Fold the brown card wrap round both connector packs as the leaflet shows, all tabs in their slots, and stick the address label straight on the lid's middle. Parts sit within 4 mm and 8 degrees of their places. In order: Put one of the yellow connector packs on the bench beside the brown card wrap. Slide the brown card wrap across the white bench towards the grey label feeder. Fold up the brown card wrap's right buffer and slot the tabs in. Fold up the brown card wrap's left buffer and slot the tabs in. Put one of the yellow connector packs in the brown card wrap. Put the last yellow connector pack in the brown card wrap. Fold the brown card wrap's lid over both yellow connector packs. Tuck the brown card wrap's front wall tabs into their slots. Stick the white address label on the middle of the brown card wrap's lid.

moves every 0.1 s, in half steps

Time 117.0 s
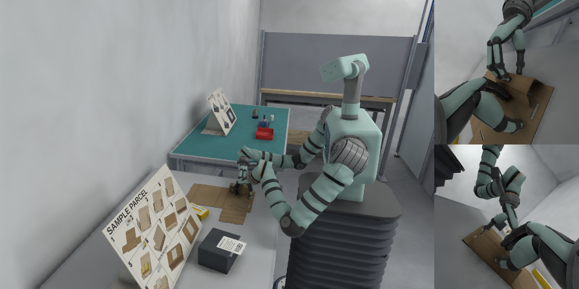C522 R532684580486580441481439423020t513523604i518555605m503556605e611671622 L532690565497600502581503441050t513492604i516430605m503428606e569667480

R500500497500500500500 L506510505503530500500
R499502496498500501500 L506510505505530496500
L506510505508530494500
R499504496499500498500 L506510505514528489500i503499500
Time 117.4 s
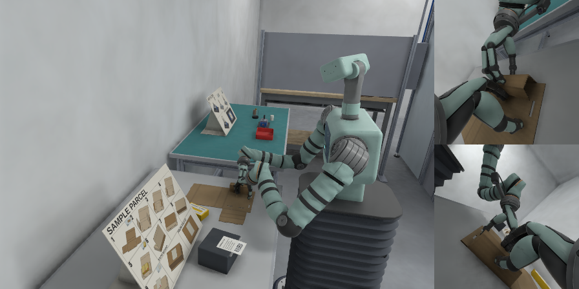C522 R532684580485579440482438423020t513522604i518555605m503554605e611671622 L533690566500600505569503428049t513492604i514431605m504429605e564663476

L506510505516526485500i504498500
R500504493t500502500m500502501 L506510505515524486500i505496500
Rt500503500 L506510505514520489500i505495500
R500506493t500505500m500504502 L506510505511518491500t496500501i506494500
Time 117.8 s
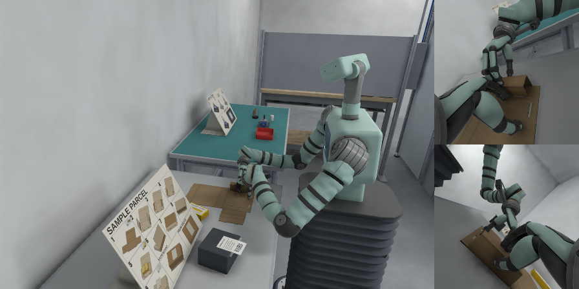C522 R532684580485579440481438424022t513520605i518555605m503553604e611671622 L534689567513598514556505417050t511493604i516433605m504429605e561660472

L504510505509514496500i506493500
R498508491t500506500m500505502
R500510490t500507499i500501500 L504510502504498502500t496499500i506491500
R500510490m501505502 L503510498504490502500t496498500i506490500
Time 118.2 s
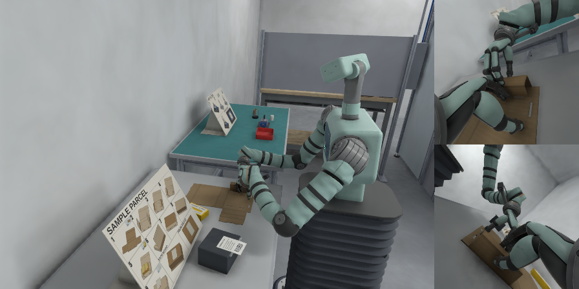C522 R532684580485579440481438424022t513521605i518555605m503555605e611671622 L534689567516597516554505416049t512493605i518434605m504429605e561659471

R498510491t500507499 L500512493504480502500i505490499
R500506493504498499500 L496512491502472503500i504490499
L494512489502466503500t498500500i502491499
Ri500499500 L494510489504466502500i500494499
